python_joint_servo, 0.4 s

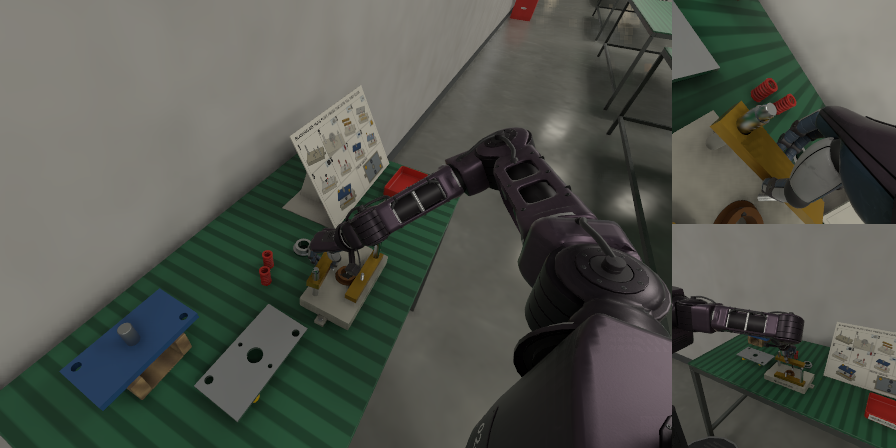R joints 81 77 -115 114 28 -43 63, 444 -340 884, 1 -17 -99, 100 7 0, 24, tips 13 21 104, 20 57 105, 6 58 105, -9 36 47, -18 35 43. Torso joints 715. Base. Camera 231 115 1493, 28 -67 -69, -90 -43 5
arm.servo_j([1.413, 1.343, -2.013, 1.988, 0.490, -0.748, 1.107])
arm.gripper.move(0.024)
arm.move_thumb(0.013, 0.021, 0.104)
arm.move_index(0.020, 0.057, 0.105)
arm.move_middle(0.006, 0.058, 0.105)
arm.move_ring(-0.009, 0.036, 0.047)
arm.move_little(-0.018, 0.035, 0.043)
torso.move(0.715)
base.move(0.000, 0.000, 0.000)

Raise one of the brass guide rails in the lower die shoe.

arm.servo_j([1.396, 1.326, -2.013, 1.990, 0.447, -0.786, 1.129])
arm.gripper.move(0.009)
arm.move_thumb(0.015, 0.045, 0.096)
arm.move_index(0.018, 0.043, 0.101)
arm.move_middle(0.005, 0.046, 0.101)
